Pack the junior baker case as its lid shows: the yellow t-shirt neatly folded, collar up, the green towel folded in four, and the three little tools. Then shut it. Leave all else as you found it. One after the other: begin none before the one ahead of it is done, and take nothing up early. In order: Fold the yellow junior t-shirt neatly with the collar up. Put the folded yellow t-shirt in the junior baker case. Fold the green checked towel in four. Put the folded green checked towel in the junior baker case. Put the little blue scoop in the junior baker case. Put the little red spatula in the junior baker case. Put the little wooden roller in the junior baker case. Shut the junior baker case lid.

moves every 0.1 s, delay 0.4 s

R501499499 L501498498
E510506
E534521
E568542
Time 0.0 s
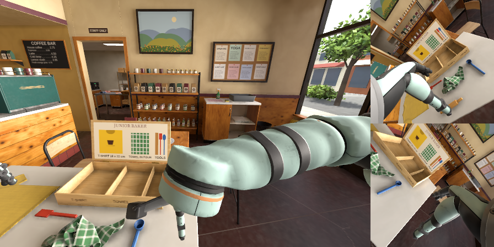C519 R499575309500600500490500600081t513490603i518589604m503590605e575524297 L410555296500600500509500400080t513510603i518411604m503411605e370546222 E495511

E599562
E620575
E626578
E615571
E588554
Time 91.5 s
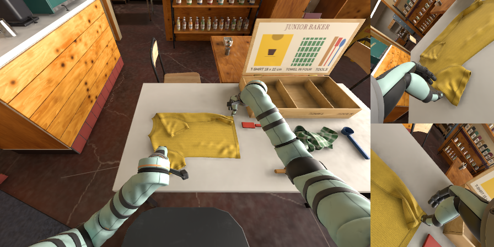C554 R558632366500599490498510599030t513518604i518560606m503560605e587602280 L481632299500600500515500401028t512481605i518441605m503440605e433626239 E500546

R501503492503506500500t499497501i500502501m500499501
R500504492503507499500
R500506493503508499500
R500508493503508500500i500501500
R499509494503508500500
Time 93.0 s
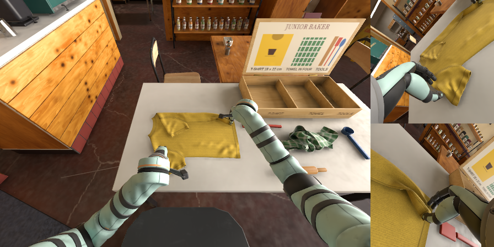C554 R559643360500600500525500597020t512523605i518555605m503556605e586610271 L481632299500600500515500401028t512481605i518441605m503440605e433626239 E500546

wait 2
Rt500506500i500495500m500496500
hold
Rt500506500i500495500m500496500
Rt500506500i500495500m500496500
Rt500505500i500495500m500496500
Rt500505500i500495500m500496500
Rt500506500i500494500m500496500
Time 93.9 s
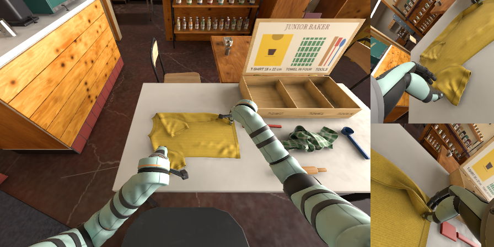C554 R559644360500600500525500597014t512527605i518552605m503553605e586610271 L481632299500600500515500401028t512481605i518441605m503440605e433626239 E500546

Rt500506500i500494500m500496501
Rt500507499i500493498m500495500
Ri500493498m500495500
Rt500504499i499497499m500494499
Rm500494499
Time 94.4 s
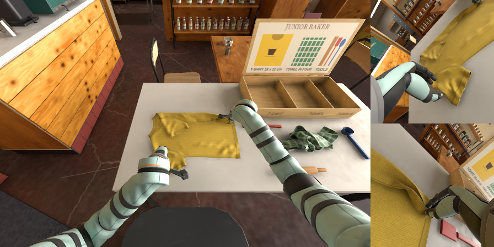C554 R559644360500600500525500597000t513534605i518546606m503547605e586610271 L481632299500600500515500401028t512481605i518441605m503440605e433626239 E500546

Rt501511497i499495498m500497498
Rt502517495i499492497m501496498
Rt503522493i499489496m501495497
hold
hold
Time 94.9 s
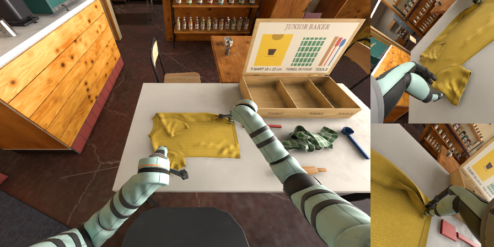C554 R559644360500600500525500597000t512533606i518543606m503542606e586610271 L481632299500600500515500401028t512481605i518441605m503440605e433626239 E500546

hold
Rt502520493m500494497
hold
hold
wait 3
R500497500
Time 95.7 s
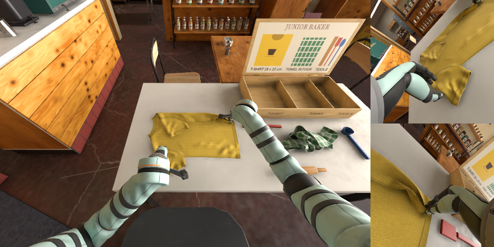C554 R559644360500600500525500597000t512536605i519542606m503542606e586610271 L481632299500600500515500401028t512481605i518441605m503440605e433626239 E500546

R500495501500499500500
R500494501500498499500
R500494502500497499500
R499493503501497500500
R499492503501497500500
R500491504500497500500
R500491506500496500500
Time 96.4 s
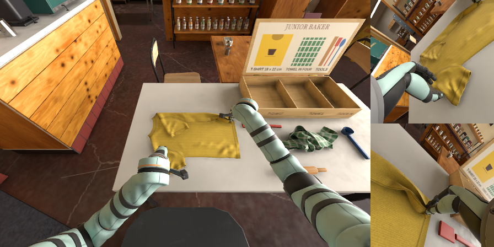C554 R559642361501600500523500597000t512536605i519542606m503542606e586610272 L481632299500600500515500401028t512481605i518441605m503440605e433626239 E500546

R500492507500496500500
R500492508500496500500
R500492508500496500500
R499493508501496500500
R499494508501496500500
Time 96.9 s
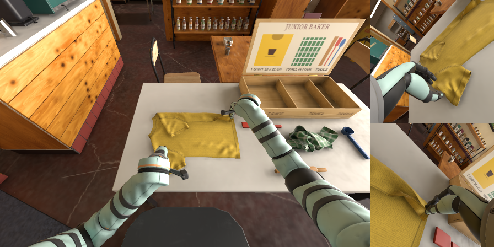C554 R559639364501600500516500599000t512536605i519542606m503542606e587607274 L481632299500600500515500401028t512481605i518441605m503440605e433626239 E500546

R500495507500497500500
R500495507500497500500
R500496505
R500497504500498500500
R500497503
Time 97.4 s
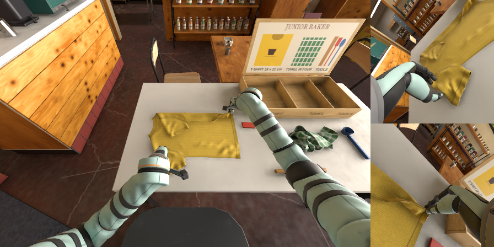C554 R559636369501600500509500600000t512536605i519542606m503542606e587604278 L481632299500600500515500401028t512481605i518441605m503440605e433626239 E500546

R500497501
hold
hold
R499499498502500500500
R499499498504499500500
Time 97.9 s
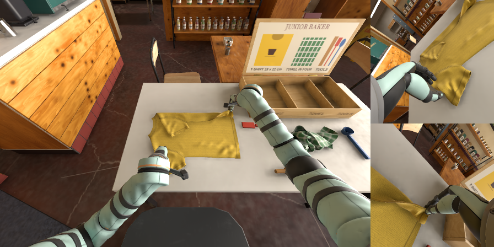C554 R559635372501600500505500600000t512536605i519542606m503542606e587602281 L481632299500600500515500401028t512481605i518441605m503440605e433626239 E500546

R500498497504499500500
R500498496504499500500
R500499496506499500500
R499499496507499500500
R500498495508498500500
R500498494508498500500
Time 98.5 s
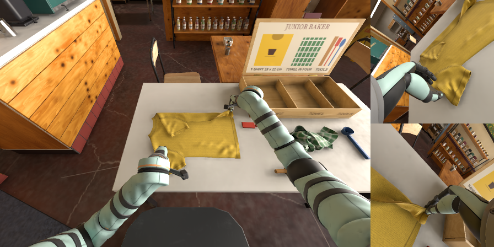C554 R559635371501600504505496600000t512536605i519542606m503542606e588603279 L481632299500600500515500401028t512481605i518441605m503440605e433626239 E500546

R500499492509498500500
R500500492511498500500
R500502492511498499500
R500503491511499499500
R499505491511499500500
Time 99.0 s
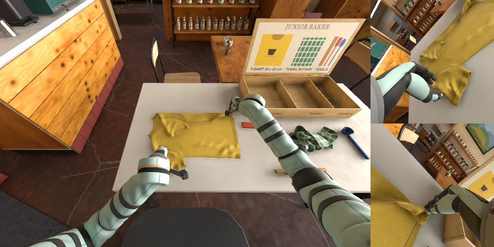C554 R559635370500599517502483598000t512536605i519542606m503542606e591606273 L481632299500600500515500401028t512481605i518441605m503440605e433626239 E500546

R499507491511499500500
R500507491511499499500
R500506492510499499500
R500506493508499500500
R500506494507500500500
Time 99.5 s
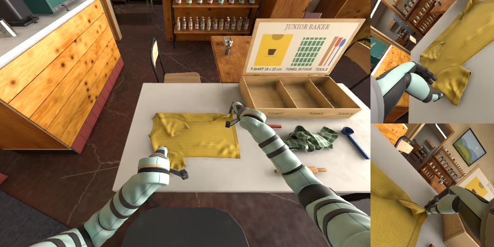C554 R559637366500593537499463593000t512536605i519542606m503542606e594611263 L481632299500600500515500401028t512481605i518441605m503440605e433626239 E500546

R500505495506500500500
R500504496505500500500
R499504496505500500500
R499503497504500500500
R500501498
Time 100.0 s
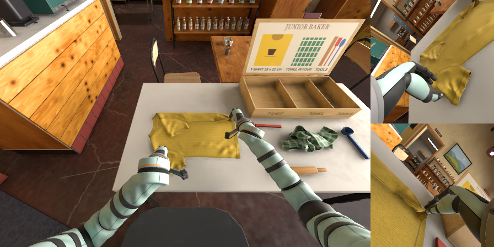C554 R559641363500585552497448585000t512536605i519542605m503542606e592617253 L481632299500600500515500401028t512481605i518441605m503440605e433626239 E500546

hold
hold
hold
hold
hold
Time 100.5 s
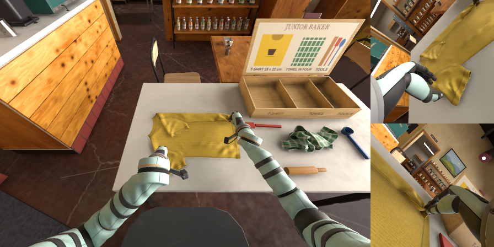C554 R560643362500581558497442581000t512536605i519542605m503542606e590619249 L481632299500600500515500401028t512481605i518441605m503440605e433626239 E500546

hold
R502498500
R504498501
R505498501
R505498500e505497502
Re504498502
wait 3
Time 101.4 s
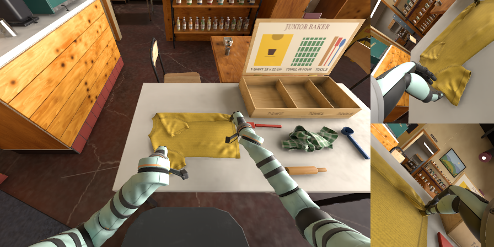C554 R561643362500581558497442581000t512536605i519542605m503542606e591619250 L481632299500600500515500401028t512481605i518441605m503440605e433626239 E500546

Rt502516494i498492496m500496497
Rt501504498i499503500m500504499
Rt501488500i500511500m500513500
Rt501485499i499514500m501513500
Rt501483499i499514499m501512500
Rt500491499i499507500m500506500
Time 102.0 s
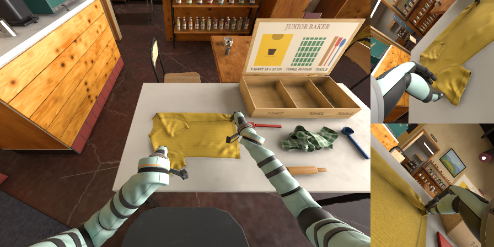C554 R562643362500581558497442581000t512537605i519543606m503543605e592618250 L481632299500600500515500401028t512481605i518441605m503440605e433626239 E500546

hold
hold
hold
hold
hold
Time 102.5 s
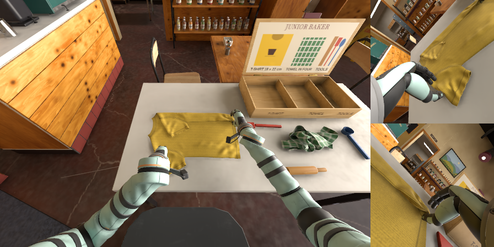C554 R562643362500581558497442581025t512521604i518558605m503558605e592618250 L481632299500600500515500401028t512481605i518441605m503440605e433626239 E500546

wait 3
R500497498499500499500
R500496496498500499500
R499495494497500500500
R500493493496500500500
R500491493495500500500
R499489492494501500500
R498487491493501500500
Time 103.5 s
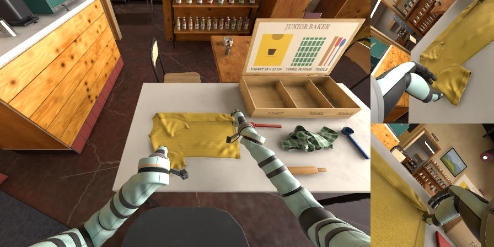C554 R562643361500583556497444583025t512520604i518558606m503558605e593618250 L481632299500600500515500401028t512481605i518441605m503440605e433626239 E500546

R498486491492501501500
R498486491492501501500
R498487492493501500500
R498488494495501500500e505494507
R498489496496500500500e504495507
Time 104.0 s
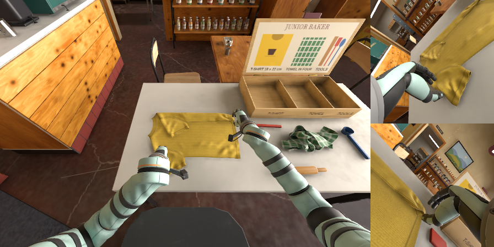C554 R562638357501588547498453588025t512520604i518558606m503558605e597615250 L481632299500600500515500401028t512481605i518441605m503440605e433626239 E500546

R498490497496500500500
R499492497497500500500
hold
hold
hold
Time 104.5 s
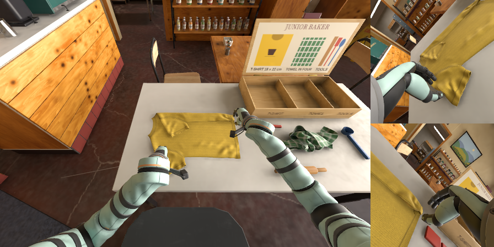C554 R561632353501593537499463593025t512520604i518558606m503558605e599613253 L481632299500600500515500401028t512481605i518441605m503440605e433626239 E500546

R498498493498501501500t500499500i500502500m500502500 L500499498
R497498486496501501500 L501500497
R497498481495500500500m500501500 L501501495
R497498477494500500500 L501502495
R496498472492500500500 L502503494
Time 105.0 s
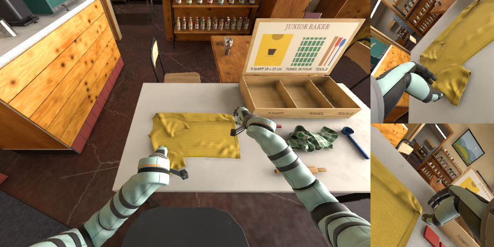C554 R561631352501594534500466594025t512520604i518558606m503558605e599613254 L481632299500600500515500401028t512481605i518441605m503440605e433626239 E500546

R495498469490500500500 L502504494e492499500
R494498466489500501500 L501505495501500499500e490498501
R494499465488500501500 L501506495e492499499
R494503468490500500500 L501507495
R495508471492500500500 L500507497
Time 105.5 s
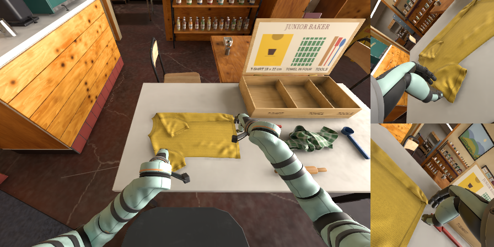C554 R559631340500597523500477597028t512520604i518560606m503560605e599614249 L482634297500600500515500401028t512481605i518441605m503440605e432626238 E500546

R496512476493500500500 L500505498
R497514481494500500500 L500504498
R497513485496500500500e501501490 L500504498
R498510489497500500500e502500493 L499503499
R499505494e501500497
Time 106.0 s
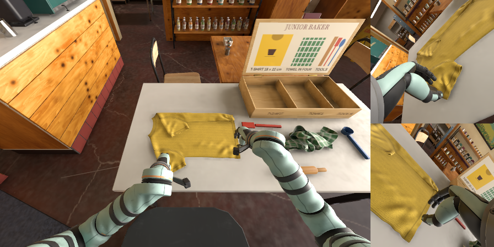C554 R557634322499600506501494600028t512520604i518560606m503560605e599617241 L483638295500600501515501401028t512481605i518441605m503440605e428626237 E500546

R499501497
hold
hold
R501500498t500502500i500496500m500497500 L500500498t500497500i500503500m500503500
R502501497i500497500m500499500 L499502498500499500500t500496500i500502500m500501500
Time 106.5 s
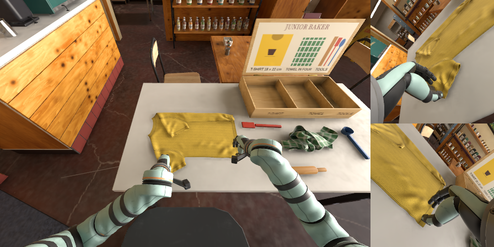C554 R556640316499600500501500600028t512520604i518560606m503560605e599618236 L483640295500600501515500401028t512481605i518441605m503440605e427625237 E500546

R502503496t501507499i500495499m500498499 L498504498500498500500t501492498i500505499m500503499
R502504496t500499500i500498500m500499500 L498505497499498500500t500499500i500501500m500501500
R502506496t500504500i500496499m500498500 L499506497499498500500t500496499i500503499m500502499
R501508497t500499501i500501501 L499508498500498500500t500502501i500499501m500501501
R501508498501500499500t500503500i500498500 L499508499t500498500i500501500m500501500
R500506499t500499500i500502500 L499506499t500503501i500499501
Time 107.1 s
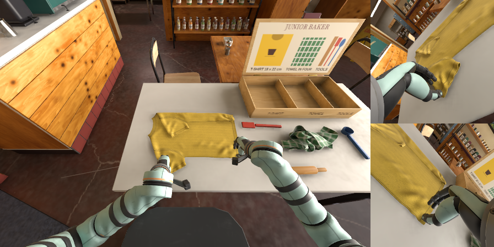C554 R557641315499600500500500600023t513522604i518557605m503558605e599617235 L483641295500600500517500401021t513477604i518443605m503442605e426625237 E500546

R499505499500500500500t500499500 L499504499t500502500
R499503499 L499503500e497498504
L500501500e498499504
Le500500501
R500499499
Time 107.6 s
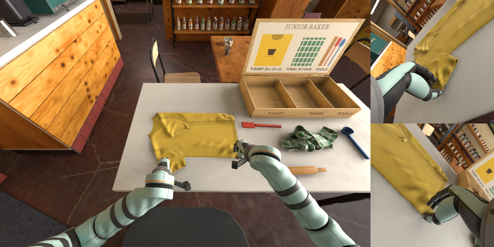C554 R558645314500600500501500600019t513524604i518554605m503556605e600617232 L483645294500600500519500402018t513475604i518445605m503444605e425625236 E500546

hold
Li500499499
hold
R499499500
R499500500 L500500499
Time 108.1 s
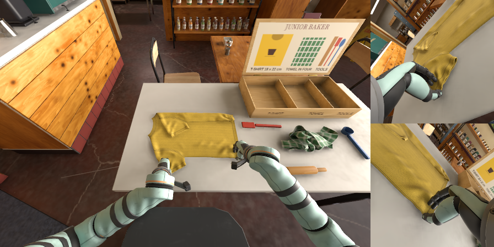C554 R558647314500600500501500600021t513523604i518556605m503556605e600617232 L483646294500600500519500402020t513477604i518444606m503444605e424625236 E500546

R500501499
R500501499 L499500499t500497500
R500501499 Lt501493499i500502500m500502500
Lt501491498i500504499
Rm501501501 Lm500502500
Lt500498500i500502500
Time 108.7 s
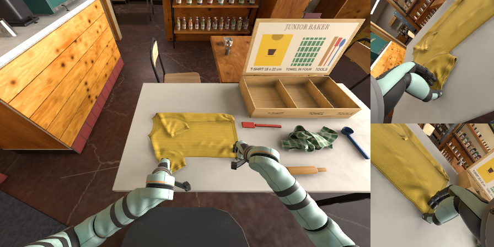C554 R558647315500600500501500600020t513523604i518556605m503556605e600617232 L483647294500600500519500402021t513477604i518444605m503444605e424625237 E500546

R500501499 L500500499t499502501i500499501
Ri501501501 Lt499503501
Rm500502501 Lt499503501
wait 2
Rm499502501
hold
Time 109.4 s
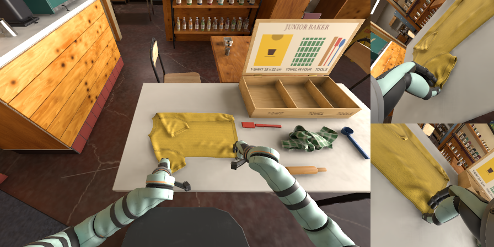C554 R558647315500600501501499600020t513523604i518556605m504555605e600617232 L483647294500600500519500402012t513471604i518447604m503447604e424625237 E500546

Ri500502500 Lt500502501
Lm500500501
R500501499t500504500i500495500m500496500 Lt500498499i500501500m500501500
Ri500496500m500495500 Lt501492497i500504499m500503499
Rt500504500i500495500 Lt501488496i500507498m500505499
Rt500504500i500495500m500495500
Rt500504500i500495500m500496500
Rt500504500i500495500m500496500 Li500503500
Rt500504500i500495500m500496500 L500500499t500496499m500501500
Rt500504500i500495500m500496500 Li500504499
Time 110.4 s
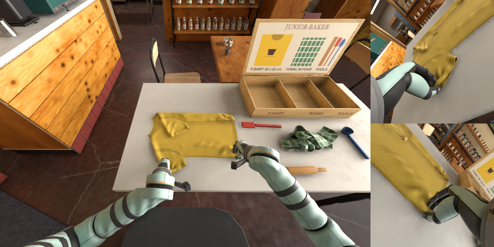C554 R558647315500600501501499600013t513526604i518552605m503551605e600617232 L483647294500600500519500402004t514466602i518450604m503450604e424625237 E500546

Rt500504500i500494499m500496500 Lt500495499m500502500
Rt500505500i500494499m500496500 Li500504499
Rt500506500m500495500
Rt500507499i499495498m500495500 Lt501494498i499505499m500502500
Ri499498499m500498500
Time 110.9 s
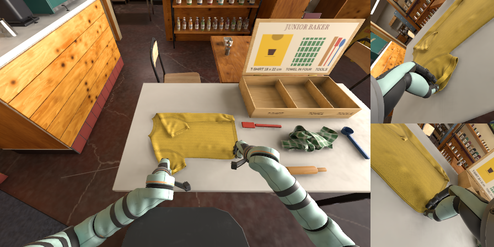C554 R558647315500600501501499600001t513531605i518545606m503545605e600617232 L483647294500600500519500402000t513464602i518452604m503452603e424625237 E500546

Rt500510497i499495498m501498499 Li499506498m500502499
R500501499t501515495i499493498m501496498 Lt501493497i500506498m500502499
Rt501518493i499491496m501495497
hold
Ri499492496
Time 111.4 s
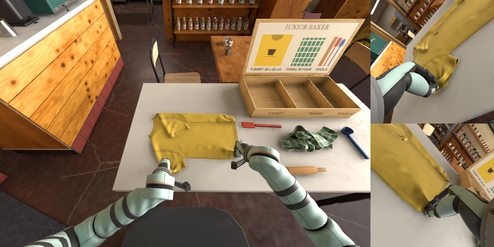C554 R558647315500600500500500600000t513533606i518540605m503541606e600617232 L483647294500600500519500402000t513463602i517452604m503454604e424625237 E500546

hold
Rt502517494i497493497
hold
hold
Ri499491496
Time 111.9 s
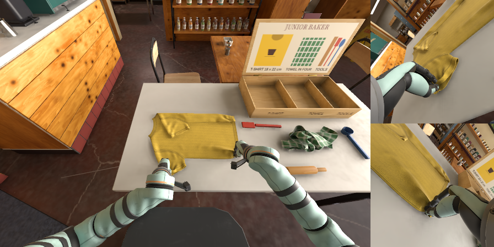C554 R558647315500600500500500600000t512535605i519538604m504542605e600617232 L483647294500600500519500402000t514463602i518453604m503454604e424625237 E500546

R500501499
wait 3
L500499500
R500500499499500500500 L500498501
R500499499 L500497501499500500500
R500498500499500500500 L500495501
R500497500499500500500 L500494501499500500500
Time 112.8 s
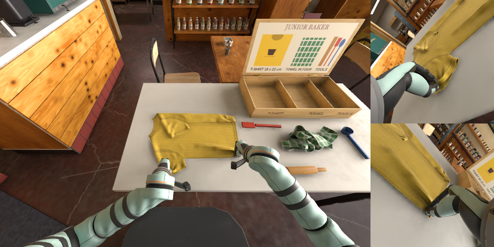C554 R557647315500600500500500600000t511535605i515539604m504541605e600617232 L483647294500600500519500402000t514463602i518453604m503454604e424625237 E500546

R500497500499500500500 L500493502
R500496500498500500500 L499492503499500500500
R500495501498500500500 L500492504
R500495501498500500500 L500491505499501500500
R500495501498500500500 L500491505498501501500
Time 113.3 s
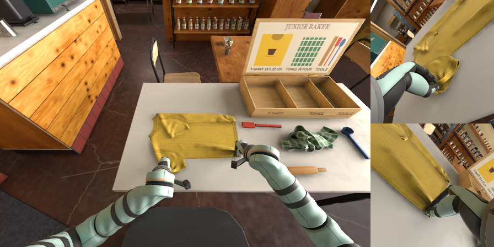C554 R557646314500600498500502600000t511535605i515539604m504541605e600617233 L483645295500600498519498402000t514463602i518453604m503455603e426625237 E500546

R500494502498500500500 L500490505498500500500
R500494503497500500500 L500489506498500500500
R500494503497500500500 L499489507498501500500
R499494503497500500500 L499490507498501500500e507499508
R499494503497500500500 L500491507498501500500
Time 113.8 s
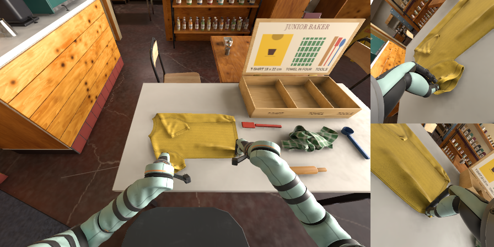C554 R558645315500600495500505600000t510535605i515539604m504541605e599617235 L483641298500600496518496402000t514463602i518453604m503455603e430626238 E500546

R500495503498500500500 L500491508498501500500
R500495503498500500500 L500491507
R500496502498500499500 L500492505499501500500
R500496502 L499493505
R499496502499500500500 L499494504499500500500
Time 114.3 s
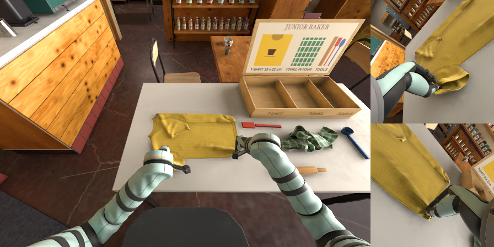C554 R558642317500599489500511599000t510535605i515539604m504541605e598617240 L483636302500600491517491402000t514463602i518453604m503455603e436626241 E500546

R499497501 L499495503499500500500
R500497501499500500500 L500496502
L500497501
hold
hold
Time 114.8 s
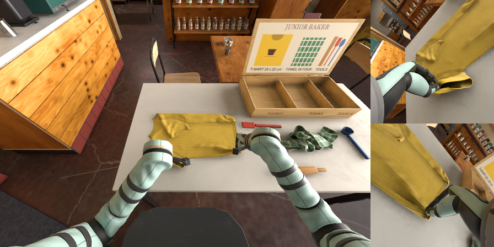C554 R558641319500599486500514599000t510535605i515539604m504542605e597617244 L483633305500599489516489402000t514463602i518453604m503455603e440626243 E500546

L499499499
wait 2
R499498500499500500500 L499497501499501500500
R499497500498500500500 L499495503
R500496501498500500500 L500494505499501500500
R500496501498500500500 L500493505498501500500
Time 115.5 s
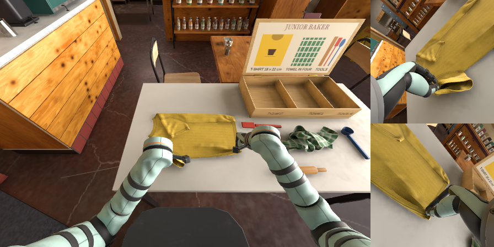C554 R558640319500599485500515599000t510535605i515539604m504542605e597617244 L483632306500599488515488402000t514463602i518453604m503455603e441626244 E500546

R499496501497500500500 L500493505
R499496502497500500500 L500493505499501500500
R500496502497500500500 L499493505498501500500
R500496501497500500500 L499492506498501499500
R499495502497500500500 L500492507498501500500e506496511
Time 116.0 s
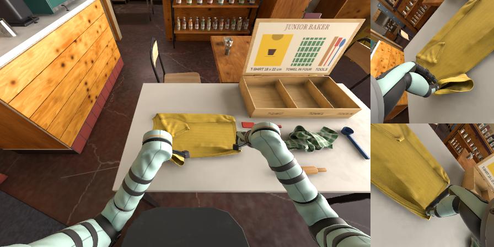C554 R558639320500598481500519598000t510535605i515539604m504542605e597617246 L483630308500599485514485402000t514463602i518453604m503455603e445625246 E500546

R499495503496500500500 L500492508498501500500e505495513
R500496503496500500500 L499492509498502500500e506495513
R500496503496500500500 L499492509497502499500e506495513
R499496503495500500500 L500492510497502499500e506494514
R499496504495500500500 L500493511497502500500e505493515
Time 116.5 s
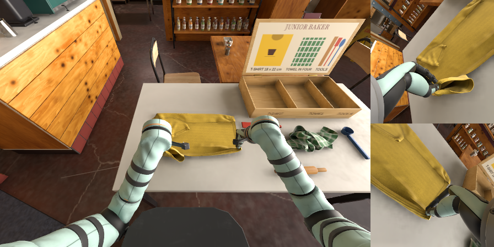C554 R558638321500597475500525597000t510535605i515539604m504542605e595616251 L483626312500598481512481402000t514463602i518453604m503455603e450624250 E500546

R500497504495500500500 L499495512496502500500e504493515
R500497505494500500500 L499495512496502499500e503492516
R500498505493501500500 L500495513496502499500e500491518
R499498505494500500500 L500495514496502499500e497490520
R499498506494500500500 L499495514496503499500e494490521
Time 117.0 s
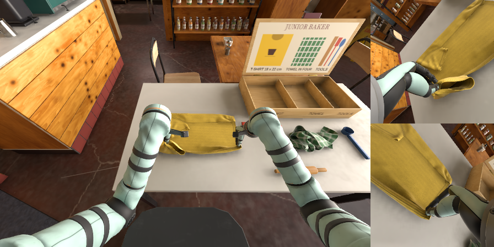C554 R558637323500594466500534594000t510535605i515539604m504542605e594614257 L483623318499597475508475403000t514463602i518453604m503455603e453621257 E500546

R500498506493500500500 L499496514495503499500e493489521
R500498506493500500500 L499497515495503499500e490488522
R500498506493500500500 L500497515495502499500e485486524
R500499506493500500500 L499499515495502499500e480485524
R500499506493500500500 L499502516495503498500e480484523
